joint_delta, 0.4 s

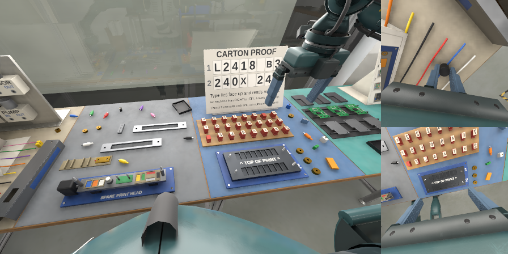R joints 109 67 -87 109 -76 107 -135, 399 -319 1075, 0 0 -100, 0 -100 0, 110. L joints 73 87 -94 74 95 -70 -82, 349 628 822, -1 0 -100, -92 -38 1, 24. Torso joints 369. Base. Head -8 45. Camera 110 -11 1299, 70 -10 -71, -14 -99 0

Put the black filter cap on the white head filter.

R500501500501500500500500 L519515524518486458507492 B500500500
